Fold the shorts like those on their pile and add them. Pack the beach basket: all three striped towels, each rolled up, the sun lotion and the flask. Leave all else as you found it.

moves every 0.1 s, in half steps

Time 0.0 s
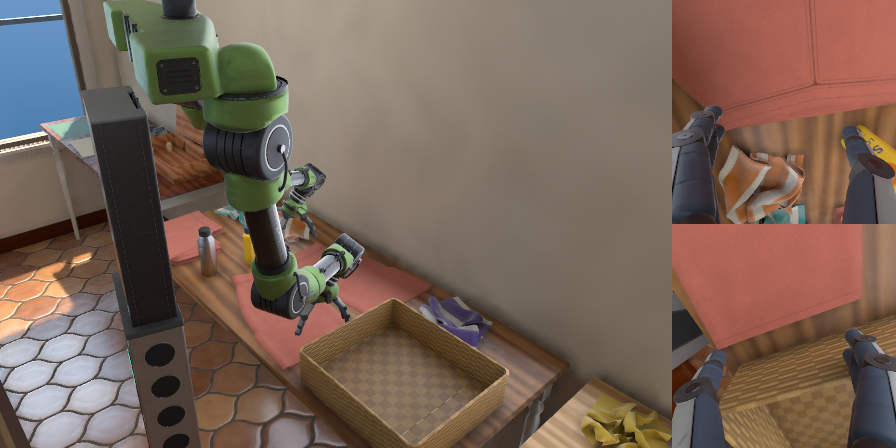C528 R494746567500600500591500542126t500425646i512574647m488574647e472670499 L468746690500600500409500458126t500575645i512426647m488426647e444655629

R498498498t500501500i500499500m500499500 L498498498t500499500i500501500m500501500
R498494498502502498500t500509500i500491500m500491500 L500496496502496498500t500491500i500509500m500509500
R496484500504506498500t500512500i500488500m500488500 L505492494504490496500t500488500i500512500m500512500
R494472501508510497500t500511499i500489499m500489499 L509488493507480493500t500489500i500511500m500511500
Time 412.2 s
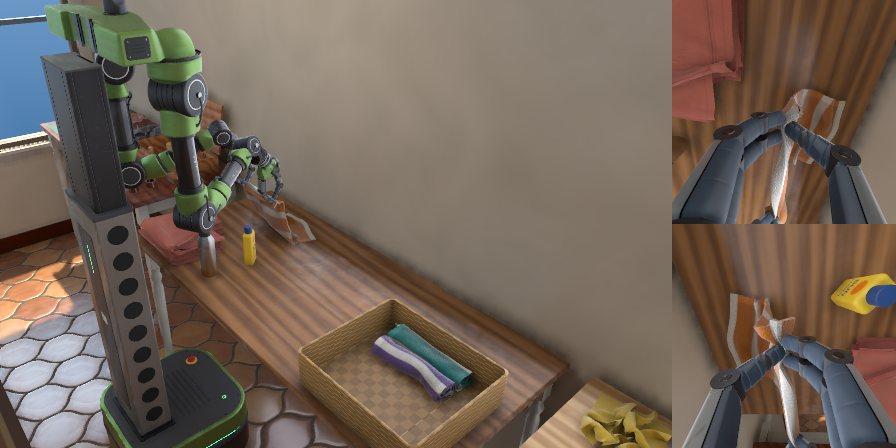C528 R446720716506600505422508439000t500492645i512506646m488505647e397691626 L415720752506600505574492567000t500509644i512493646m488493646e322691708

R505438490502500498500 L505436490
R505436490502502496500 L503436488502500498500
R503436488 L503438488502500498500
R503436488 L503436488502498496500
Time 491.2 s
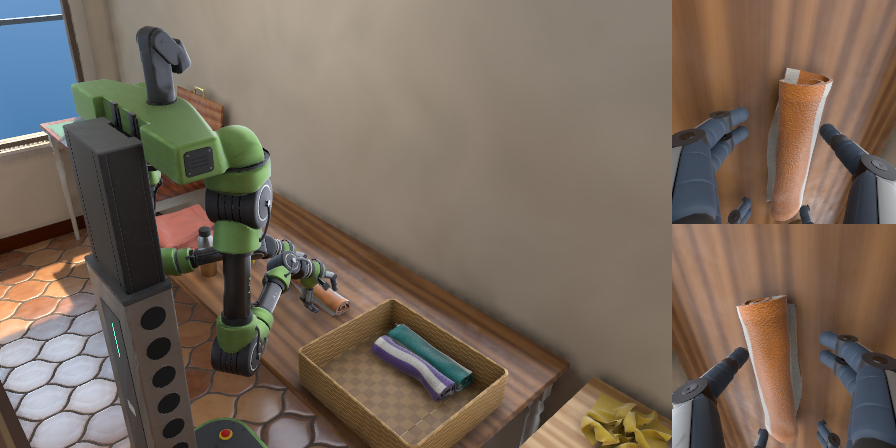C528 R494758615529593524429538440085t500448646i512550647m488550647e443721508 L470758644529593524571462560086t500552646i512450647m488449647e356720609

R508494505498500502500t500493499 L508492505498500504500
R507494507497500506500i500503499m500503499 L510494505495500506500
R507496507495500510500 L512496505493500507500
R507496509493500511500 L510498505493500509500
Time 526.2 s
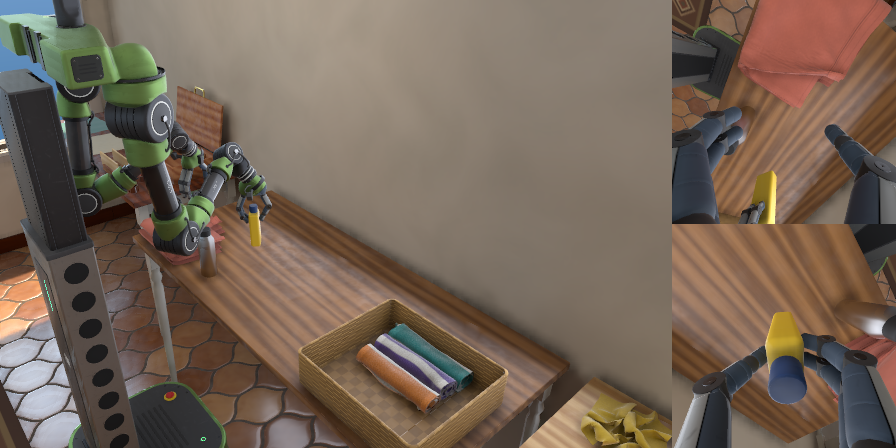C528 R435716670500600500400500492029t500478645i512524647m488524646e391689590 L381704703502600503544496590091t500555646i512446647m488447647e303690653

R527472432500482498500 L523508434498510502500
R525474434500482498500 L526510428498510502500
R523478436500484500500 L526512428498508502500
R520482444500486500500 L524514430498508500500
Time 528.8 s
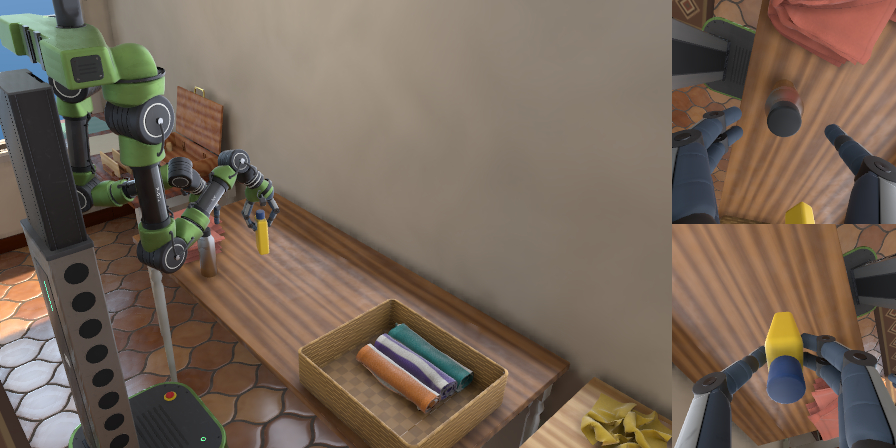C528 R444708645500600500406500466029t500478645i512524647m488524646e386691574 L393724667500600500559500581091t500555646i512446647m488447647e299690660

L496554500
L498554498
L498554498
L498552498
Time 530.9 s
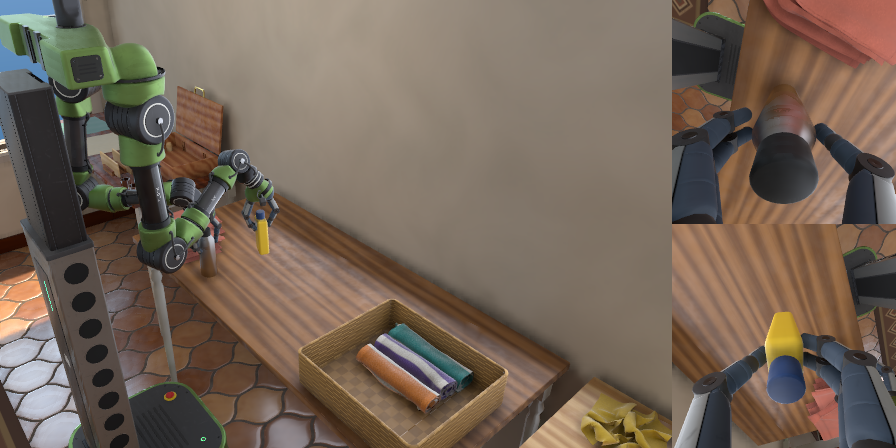C528 R444708645500600500406500466029t500478645i512524647m488524646e386691574 L393741667500600500559500581066t500541646i512457647m488459646e296689660

Lt500495500i500505500m500505500
Lt500495500i500505500m500505500
Lt500495500i500505500m500505500
Lt500499500i500505500m500505500
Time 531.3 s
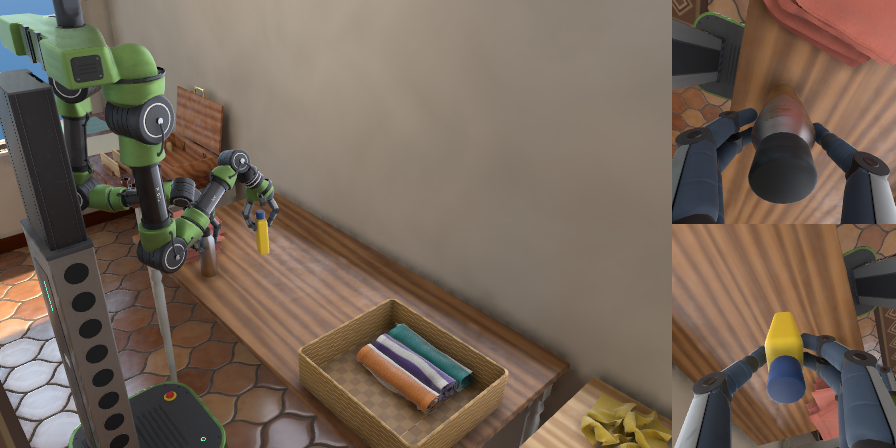C528 R444708645500600500406500466029t500478645i512524647m488524646e386691574 L393741667500600500559500581055t500536646i512463647m488465646e296689660

Lt500501500i500505500m500505500
Lt500501500i500505500m500501500
Lt500495499i500503499m500502499
Lt500486497i500507498m500508498
Lt500479495i500512497m500513497
Lt500479495i500515497m500515497
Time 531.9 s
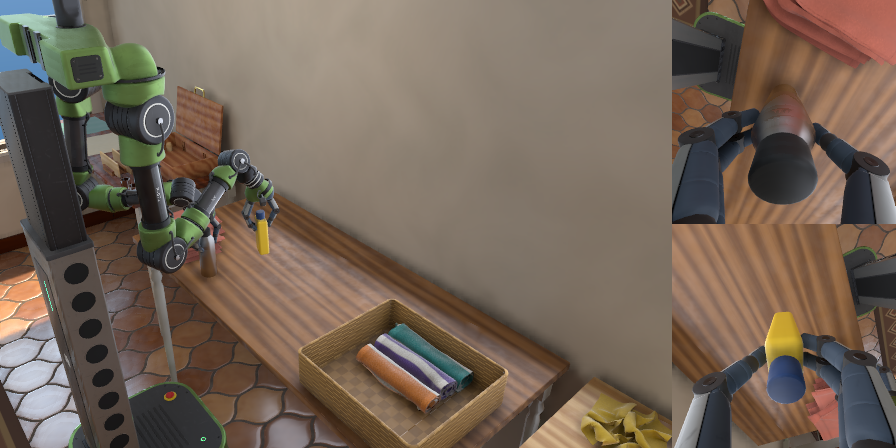C528 R444709645500600500406500466029t500478645i512524647m488524646e386691574 L393741667500600500559500581051t500534645i512466646m488468646e297689660

Li500516497m500516497
hold
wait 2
L498488498
L498478498
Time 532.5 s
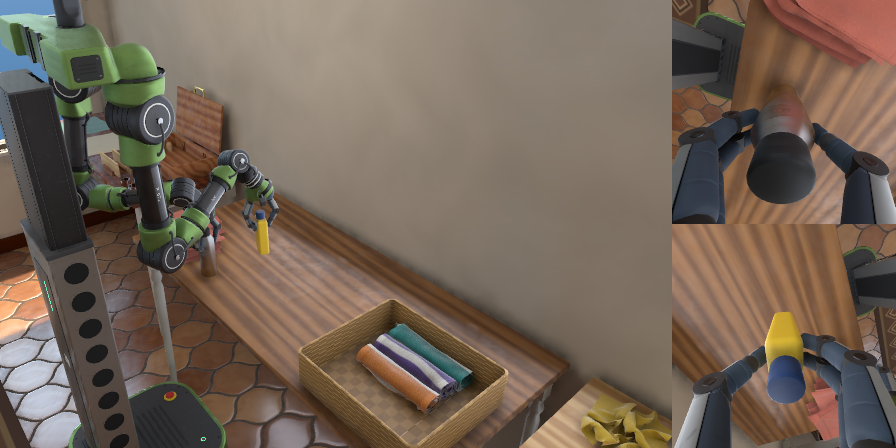C528 R444709645500600500406500466029t500478645i512524647m488524646e386691574 L393740667500600500559500581050t500534645i512466646m488468646e296689660

L500460498
L500448500
L502436500
L502434502
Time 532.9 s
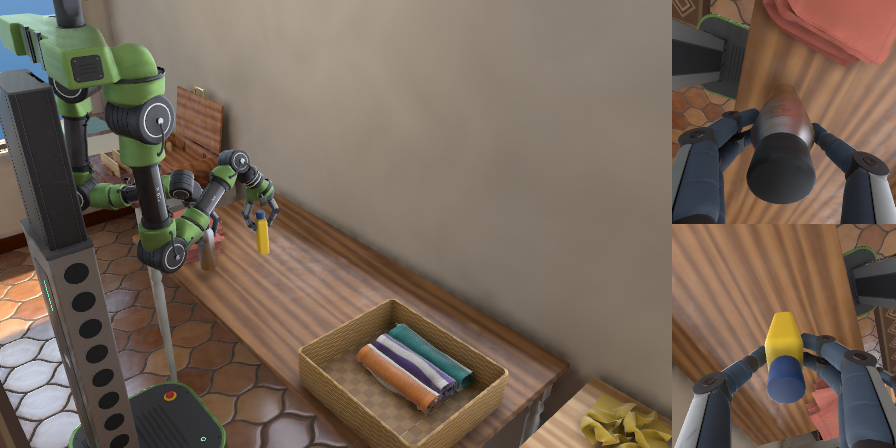C528 R444708645500600500406500466029t500478645i512524647m488524646e386691574 L393732667500600500559500581050t500534645i512466646m488468646e297689660

L504434502
L505438507
L507438509
L509438511
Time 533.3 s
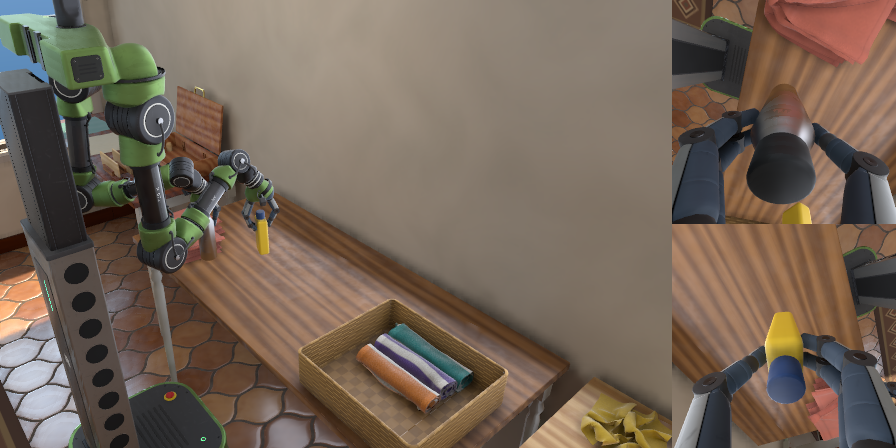C528 R444709645500600500406500466029t500478645i512524647m488524646e386691574 L394723668500600500559500581050t500534645i512466646m488468646e300690660

L511438513
L513440513
L515442514
L514444516
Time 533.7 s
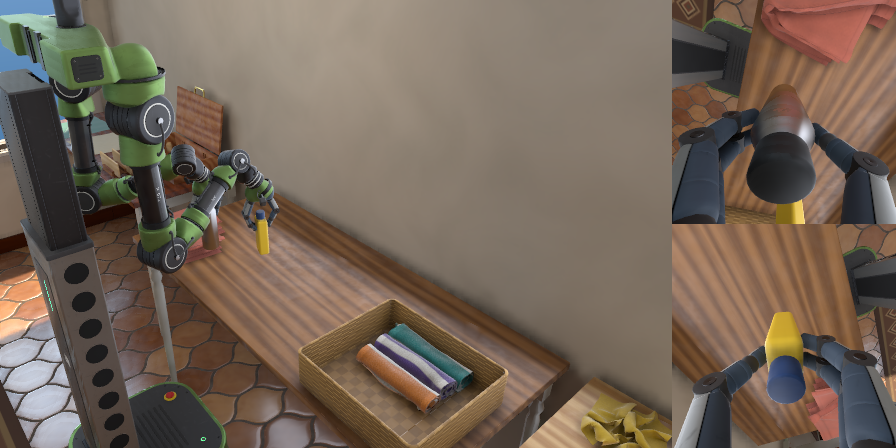C528 R444708645500600500406500466029t500478645i512524647m488524646e386691574 L396713671500600500559500581050t500534645i512466646m488468646e305690659

L518444518
L520446520
L518454520
L514466518
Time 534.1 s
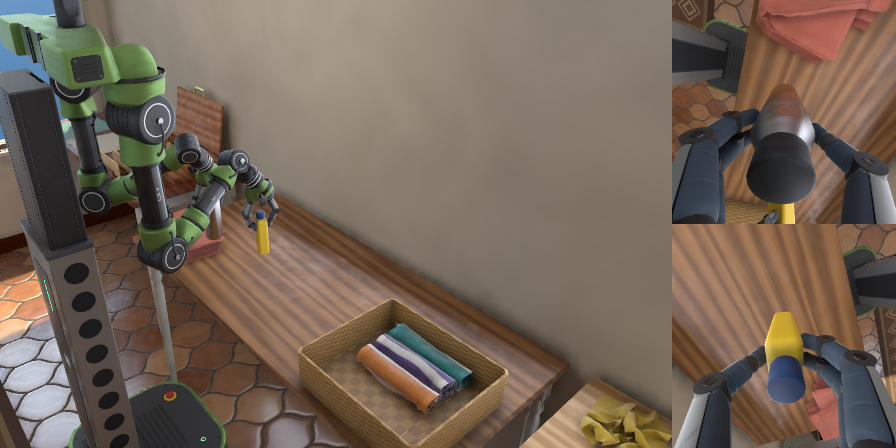C528 R444709645500600500406500466029t500478645i512524647m488524646e386691574 L400706674500600500559500581050t500534645i512466646m488468646e313691659

L509478511
hold
L500492500
hold
hold
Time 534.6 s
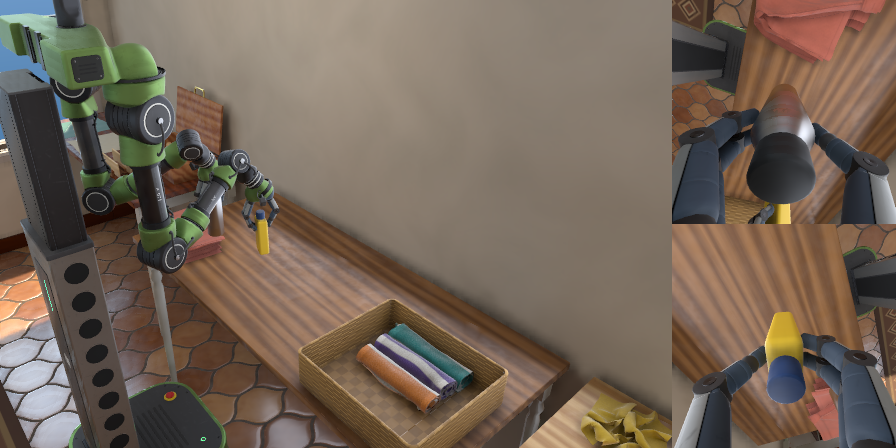C528 R444708645500600500406500466029t500478645i512524647m488524646e386691574 L401704675500600500559500581050t500534645i512466646m488468646e315691659

B500498500
B500494500
B500488500
B500481500
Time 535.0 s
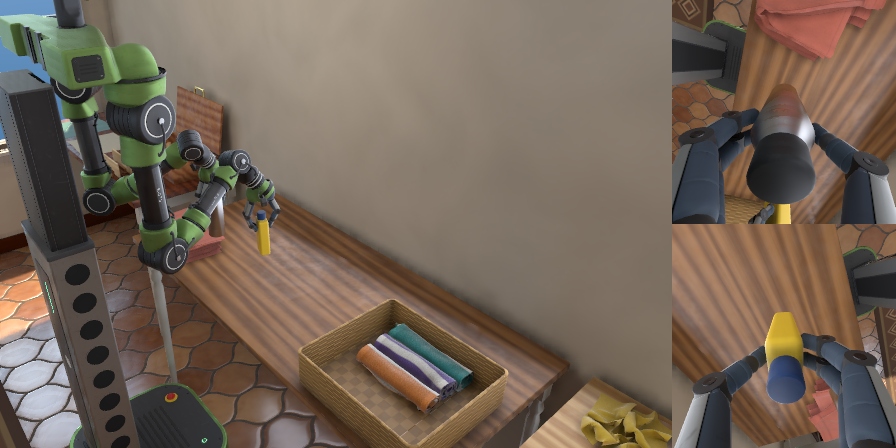C528 R446708643500600500406500466029t500478645i512524647m488524646e387691572 L402704674500600500559500581050t500534645i512466646m488468646e317691657

B500474500
B500468501
B500463501
B500457501
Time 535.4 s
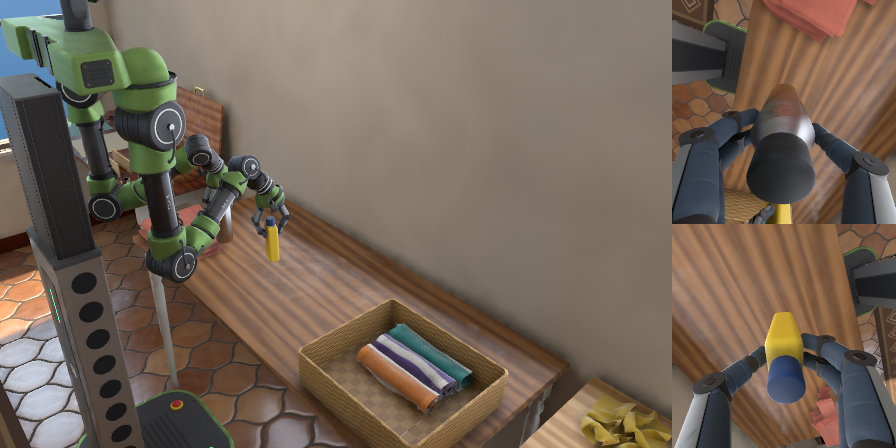C528 R453708634500600500406500466029t500478645i512524647m488524646e395691562 L410704664500600500559500581050t500534645i512466646m488468646e325691647

R498498498 B500452500
B500447500
B500442500
B501438501
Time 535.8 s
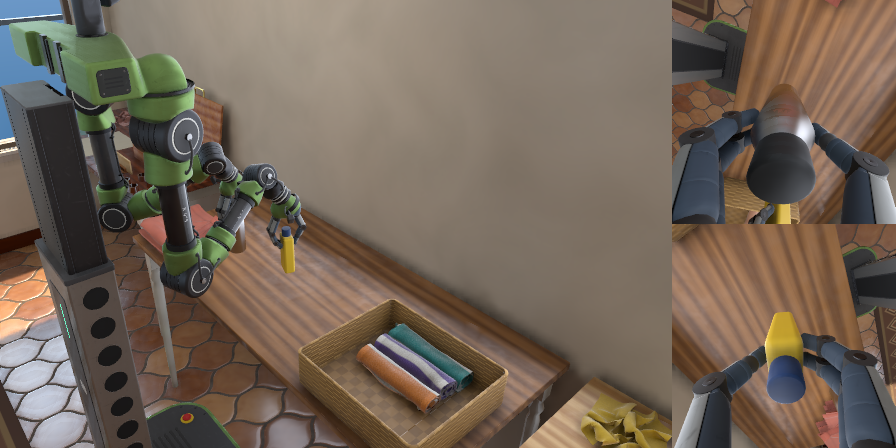C528 R469708616500600500406500466029t500478645i512524647m488524646e409691546 L425704646500600500559500581050t500534645i512466646m488468646e338691631

B501435501
B500432501
B500430501
B500428501
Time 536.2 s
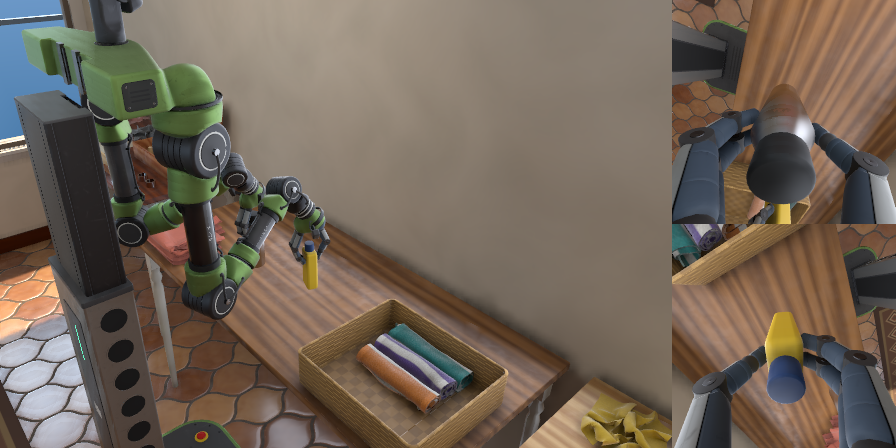C528 R487709594500600500406500465029t500478645i512524647m488524646e427691525 L443704624500600500558500581050t500534645i512466646m488468646e356691610

B500427501
B500426501
B501427501
B501427501
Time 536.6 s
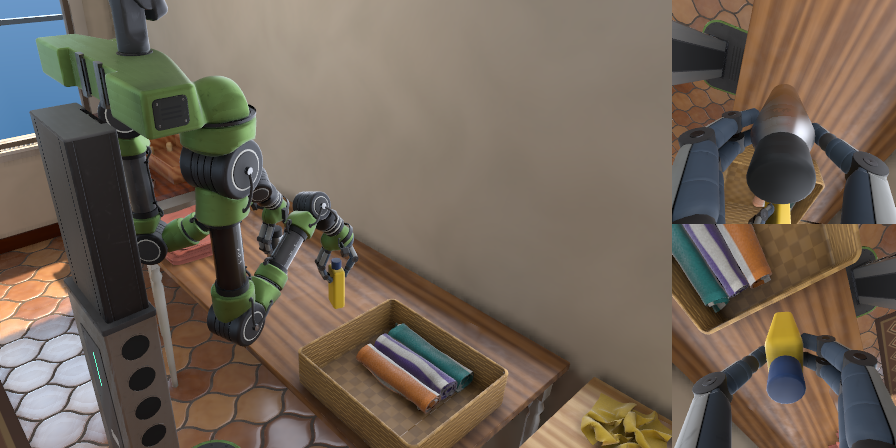C528 R506709571500600500406500465029t500478645i512524647m488524646e446691502 L463704601500600500558500581050t500534645i512466646m488468646e375691587

B500429501
B500430501
B500433500
B500436500
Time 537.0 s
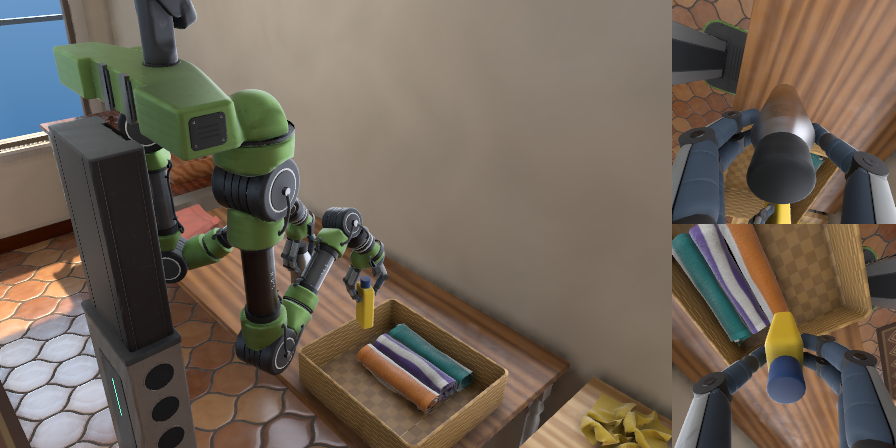C528 R525709549500600500406500465029t500478645i512524647m488524646e465691480 L481704579500600500558500581050t500534645i512466646m488468646e394691564

B500440501
B500443501
B500448501
B500453500
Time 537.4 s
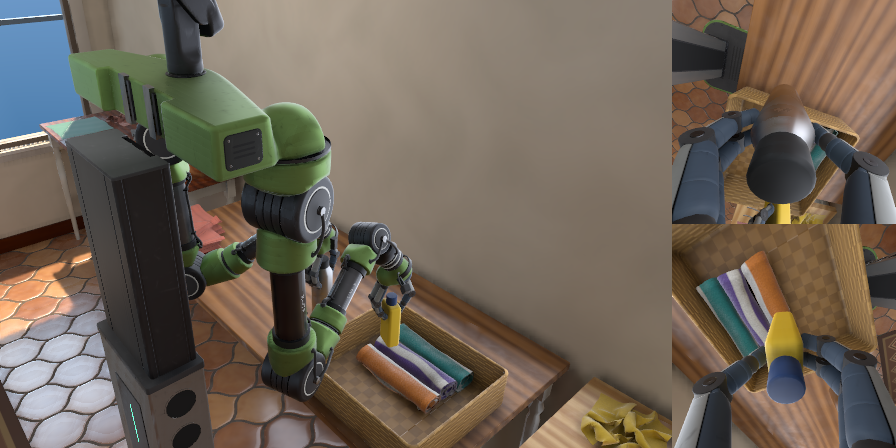C528 R539709532500600500406500465029t500478645i512524647m488524646e480691462 L496704562500600500558500582050t500534645i512466646m488468646e409691546

B500459501
B500464500
B500470500
B500476500
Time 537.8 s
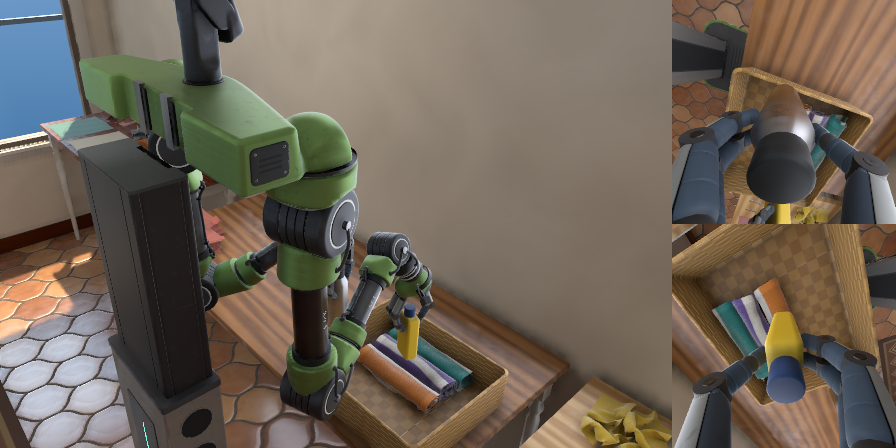C528 R548709522500600500406500465029t500478645i512524647m488524646e490691450 L504704552500600500558500582050t500534645i512466646m488468646e419691535

B500483501
B500490500
hold
hold
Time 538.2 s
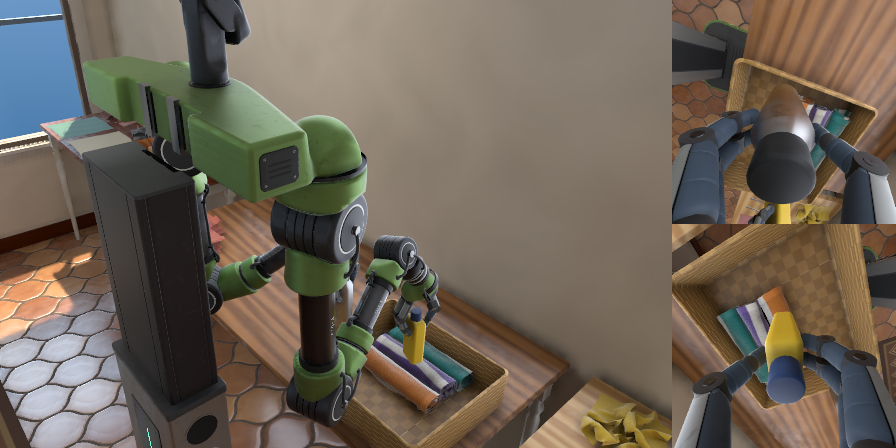C528 R551709519500600500406500465029t500478645i512524647m488524646e493691447 L507704548500600500558500582050t500534645i512466646m488468646e422691531

R494498499
R493502491500498500500 L498496498
R490510479500496500500 L503496492500502500500
R485520466500492500500 L509498487500504500500
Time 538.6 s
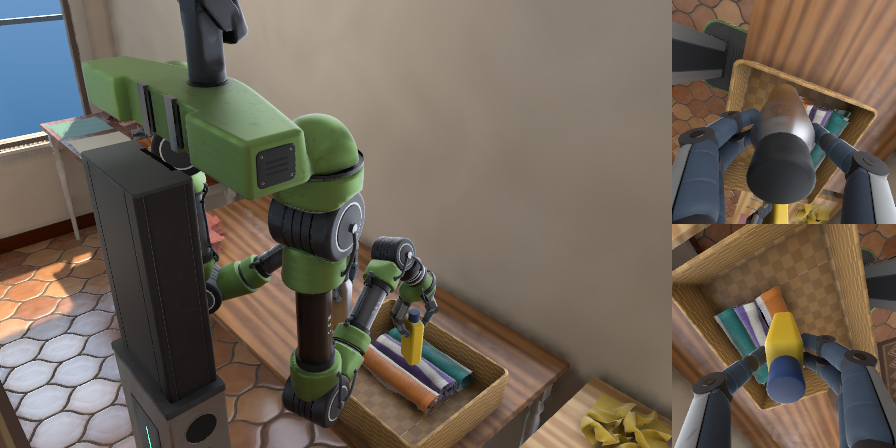C528 R550709518500600500407500464029t500478645i512524647m488524646e492691445 L507704549500600500558500581050t500534645i512466646m488468646e422691531

R482530458500490500500 L512498483500506500500
R480538458500490500500 L514500481500508500500
R482544462500488500500 L516502480500508500500
R483550468500488500500 L521508474500508500500
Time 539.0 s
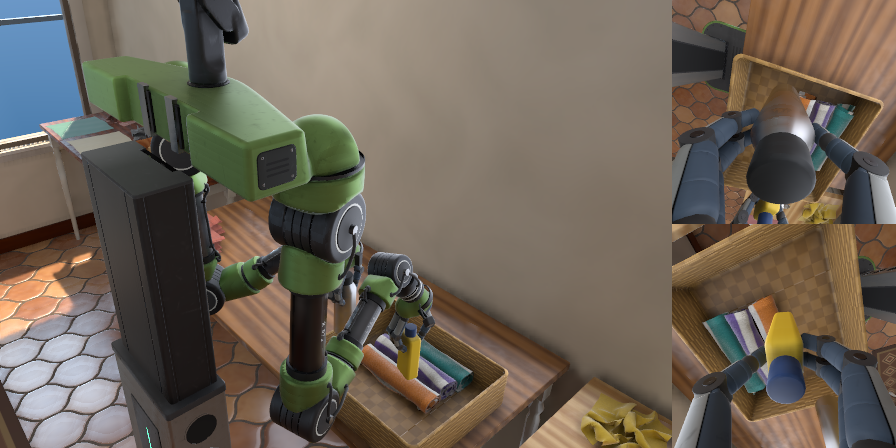C528 R547716511500600500409500458029t500478645i512524647m488524646e487690437 L510705546500600500562500579050t500534645i512466646m488468646e423691531

R487554470500486500500 L525512470500508498500
R490558477500486500500 L527516471500508498500
R492560481500488498500 L525520470500508500500
R493562489500492500500 L519524476500506500500
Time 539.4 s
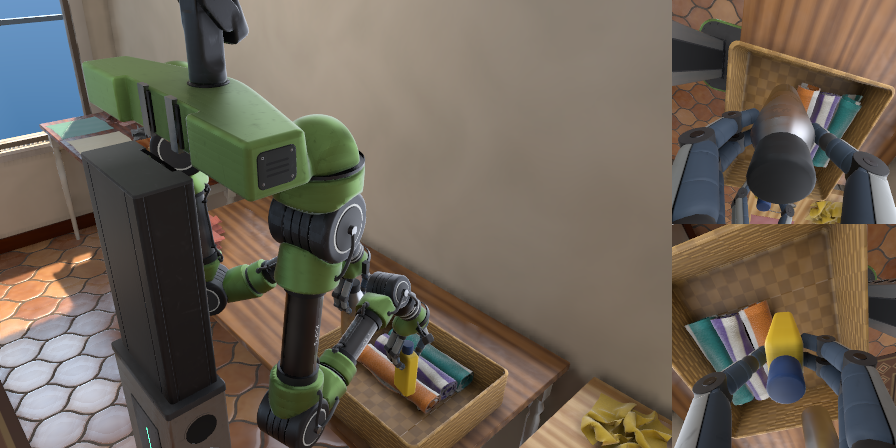C528 R546726508500600500413500451029t500477645i512524647m488524646e482689431 L514708541500600500565500576050t500534645i512466646m488468646e426691531

R497560494 L512526481
R496562498 L507530487
R498560500 L505532490500502500500
R498552500 L503528492
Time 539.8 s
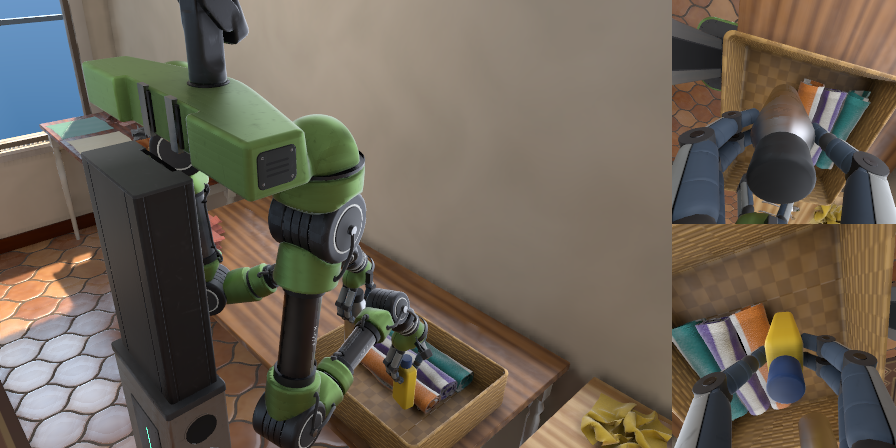C528 R546736507500600500413500450029t500477645i512524647m488523646e480688429 L516713539500600500566500575050t500534645i512466646m488468646e425691531

R498540500 L501524494500502500500
R498530500 L500516498
R496524498 L498514498
R498518500 L498510500
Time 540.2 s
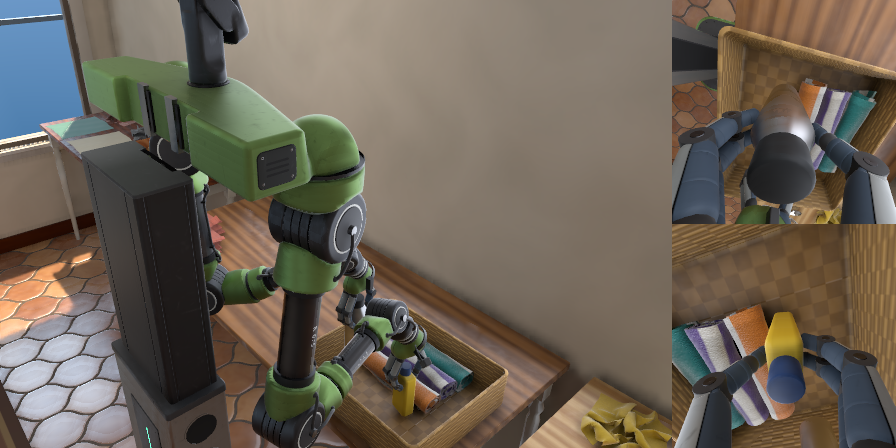C528 R546742507500600500413500450029t500477645i512524647m488523646e480688428 L517717538500600500567500575050t500534645i512466646m488468646e424691531

R496514498 L498506500
R498508500 L498502500
hold
hold
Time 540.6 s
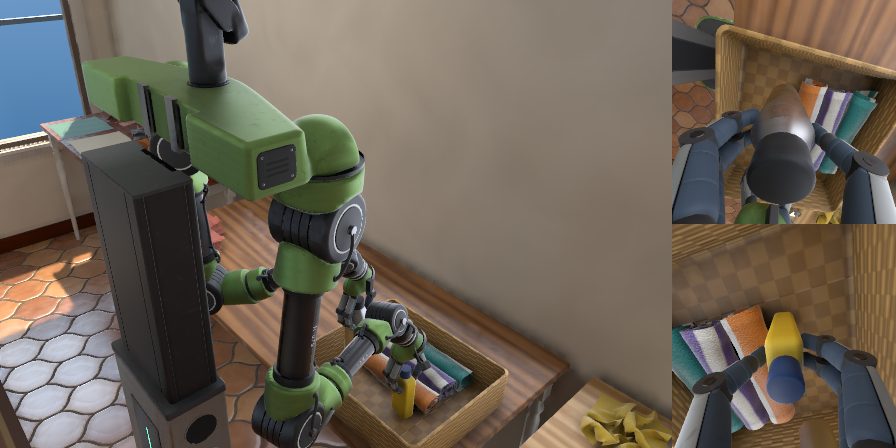C528 R546744507500600500413500450029t500477645i512524647m488523646e480688428 L517718538500600500567500575050t500534645i512466646m488468646e424691531

hold
R498500500t500504499i500496499m500496499 L496506498
Rt500500501i500499500m500499500 L496516498
Rt500499500i500502500m500502500 L496530500
Rt500498500i500503500m500503500 L498540500
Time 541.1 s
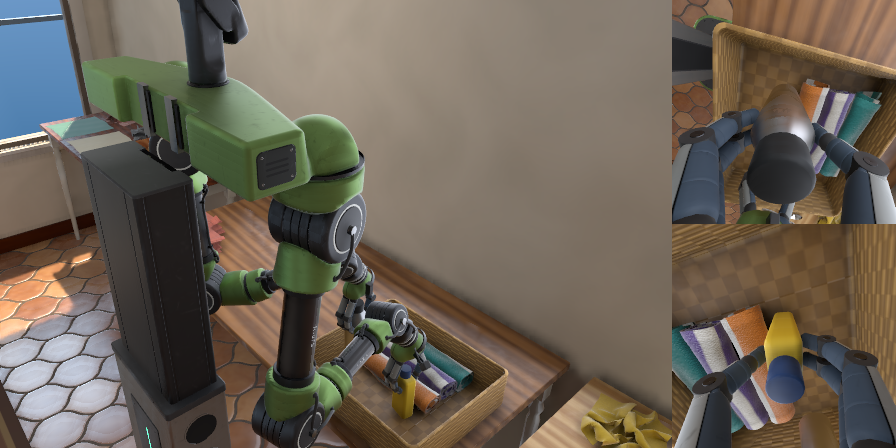C528 R546744507500600500413500450032t500476646i512525647m488525647e480688428 L516721538500600500567500575050t500534645i512466646m488468646e423691531

Rt500496499i500504500m500504500 L498548500
Rt500491500i500507500m500508500 L498552500
Rt500484500i500515500m500515500 L498552500
Rt500486500i500512500 L498548498
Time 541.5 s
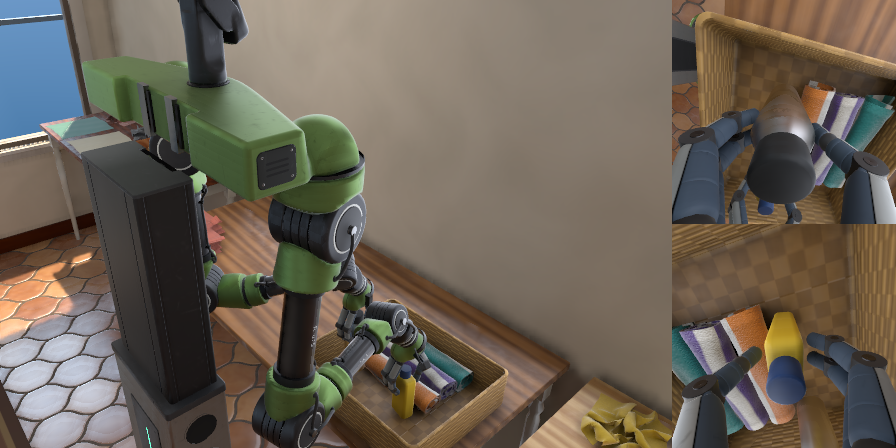C528 R546744507500600500413500450055t500464646i512536647m488536647e480688428 L517730538500600500567500575050t500534645i512466646m488468646e421691531

Rm500508500 L498542498
L498534498
L496526500
L498520500
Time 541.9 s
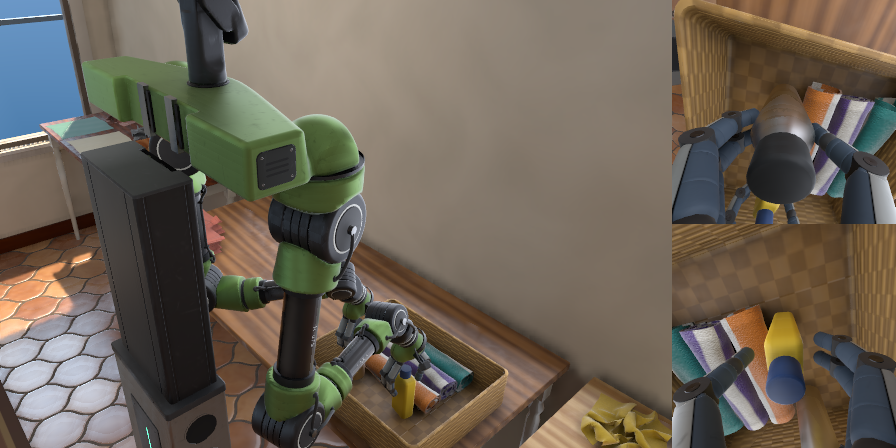C528 R546744507500600500413500450065t500458646i512540647m488540647e480688428 L517737538500600500567500575050t500534645i512466646m488468646e419691531

L498514500
L498510500
L498506500
hold
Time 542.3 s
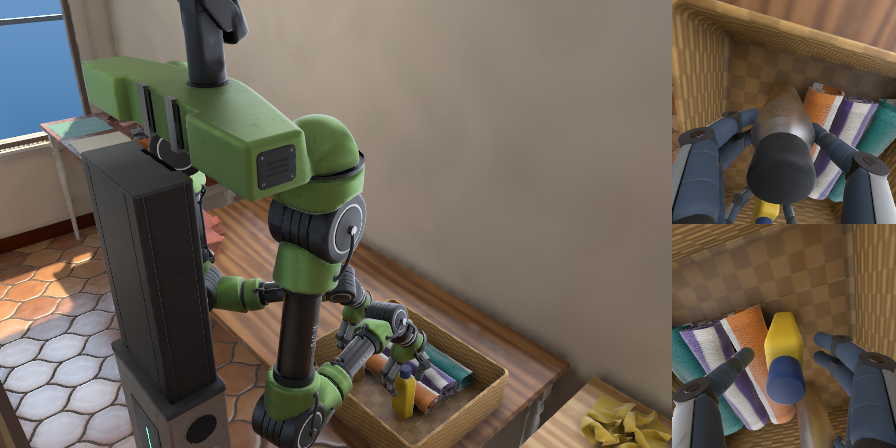C528 R546744507500600500413500450065t500458646i512540647m488540647e480688428 L517739539500600500567500575050t500534645i512466646m488468646e419691531

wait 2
R498494498 L496502498t500490499i500508499m500508499
R498486498 Lt500499500i500500501m500500501
R498472498 Lt500501500i500498500m500498500
R498462500 Lt500502500i500497500m500497500
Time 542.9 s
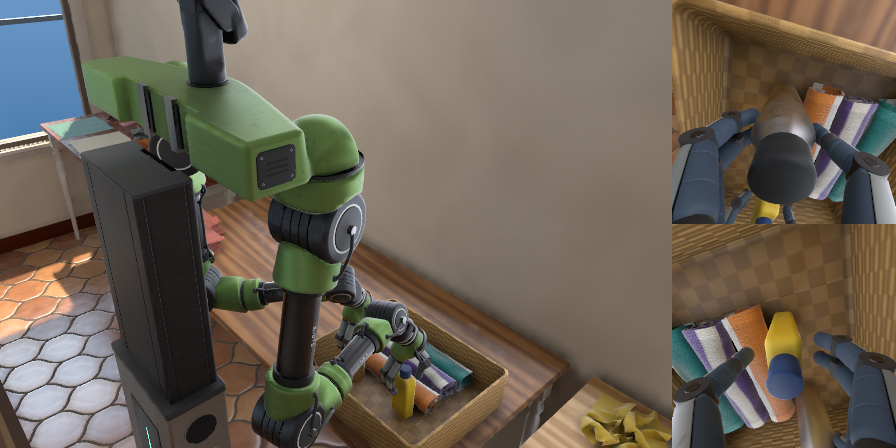C528 R546742507500600500413500450065t500458646i512540647m488540647e480688428 L517739538500600500567500575053t500536645i512465647m488466647e419691531

R498452500 Lt500503500i500496500m500496500
R498448500 Lt500507500i500493500m500492500
R498444500 Lt500518500i500485500m500484500
R498444500 Lt500520500i500482500m500481500
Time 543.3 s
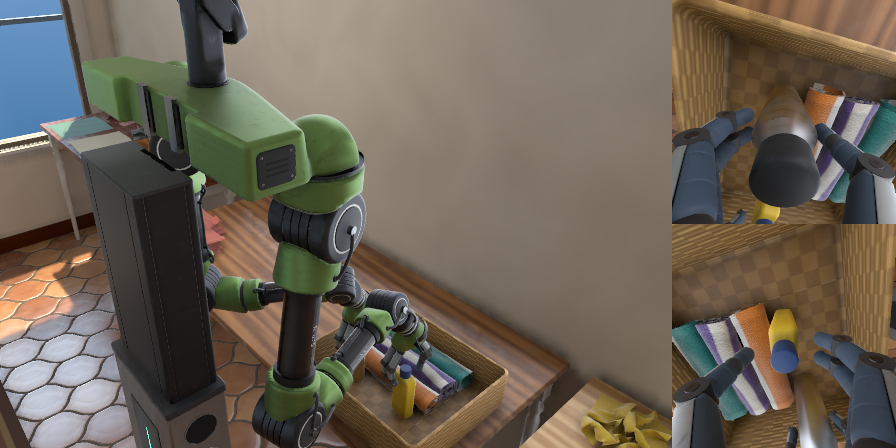C528 R546734507500600500413500450065t500458646i512540647m488540647e480688429 L516739538500600500567500575070t500544645i512457647m488458647e419691531

R498444500 Lt500514500m500485500
R498444500
R498446500
R498448500
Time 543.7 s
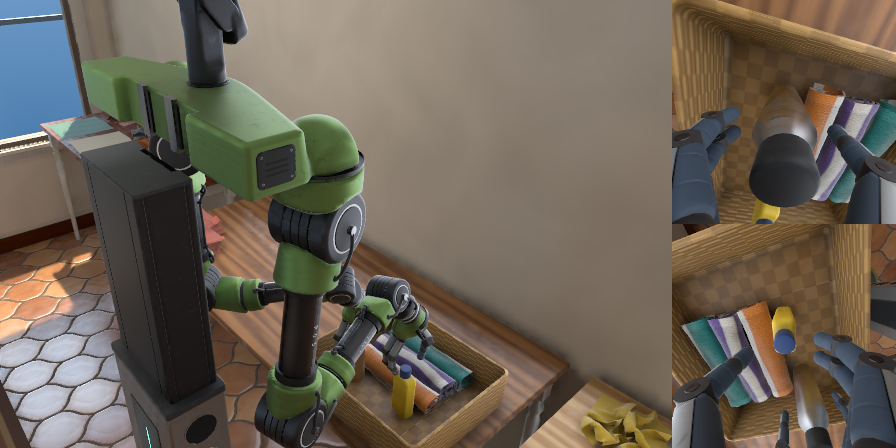C528 R546725507500600500413500450065t500458646i512540647m488540647e481689430 L516739538500600500567500575097t500558645i512444647m488444647e419691531

R498454498
R498458498
R498472498
hold
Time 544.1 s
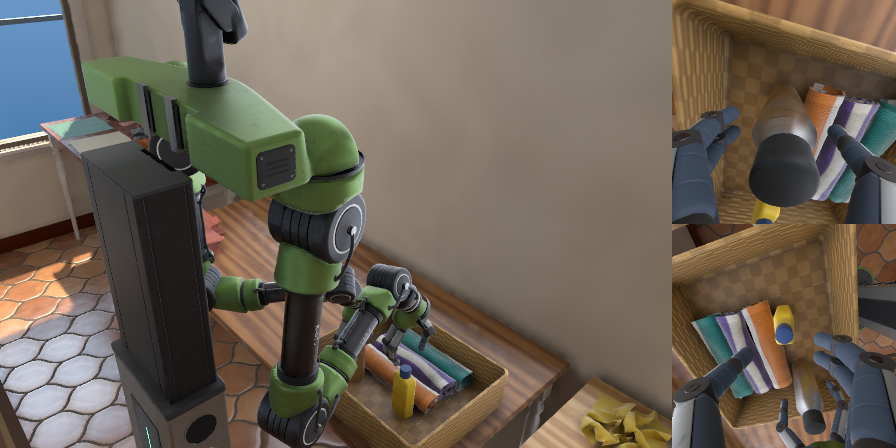C528 R546719507500600500413500450065t500458646i512540647m488540647e482689432 L516739538500600500567500575098t500558645i512443647m488443647e419691531

hold
hold
hold
R498490500t500492500i500509500m500509500 L498486500
R498478500500502498500t500483500i500517500m500517500 L498472500
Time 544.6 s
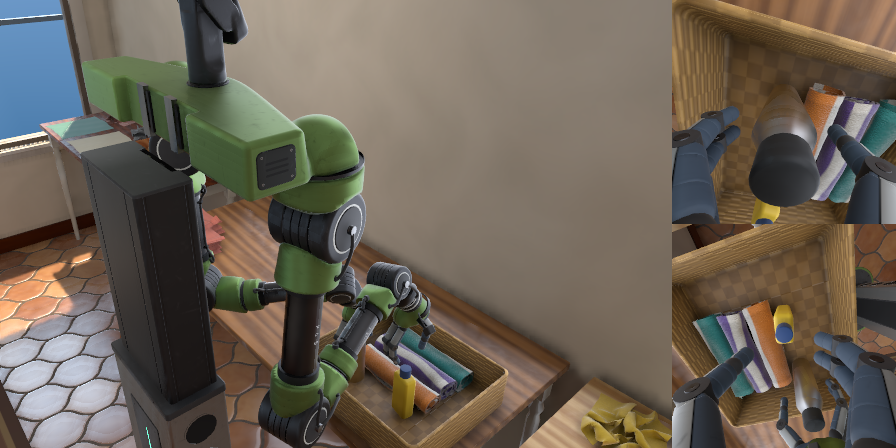C528 R546718507500600500413500450069t500456646i512542647m488542647e483689432 L516739538500600500567500575098t500558645i512443647m488443647e419691531

R498464498500506498500i500516500m500516500 L498450500
R498454498500508500500 L500436500
R500450496500508500500 L498424498
R500450496500508500500 L498420500
